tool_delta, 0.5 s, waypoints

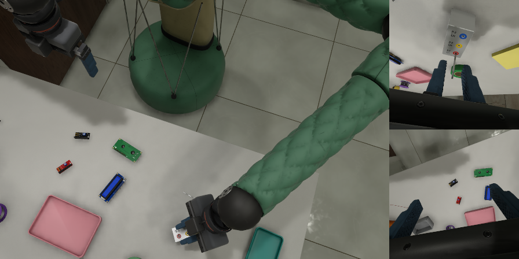R -263 598 388, 0 100 0, 90 0 -44, 110. L -21 825 51, -54 82 -18, 32 0 -95, 25. Camera 903, 1 93 36, 100 -1 0

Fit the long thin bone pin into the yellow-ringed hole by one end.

R500500500 L495490468509540518500
